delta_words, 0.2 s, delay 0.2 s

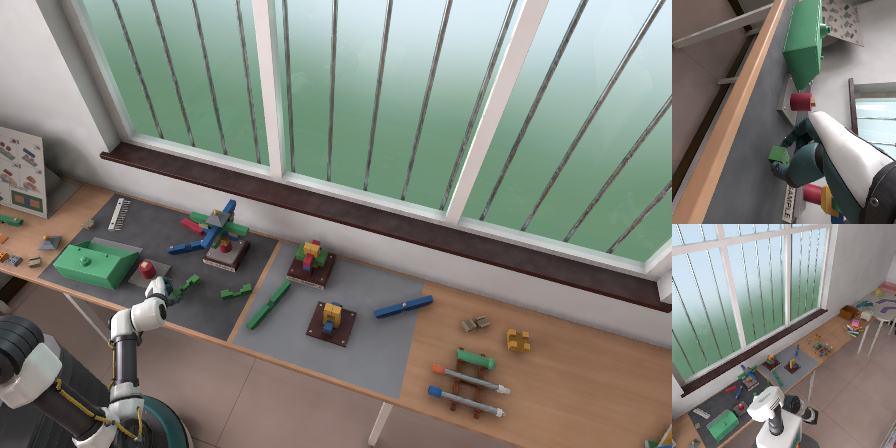R -466 1197 686, 40 77 50, -78 -1 63, 10, tips 15 28 124, 15 62 126, 7 44 65, -10 41 57, -21 40 53. Base. Camera 1228, 3 77 64, 100 -4 0

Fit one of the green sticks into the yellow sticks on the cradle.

R up 50 close 10t502513496i502487496m500501497r499501499l500501499 B500500500
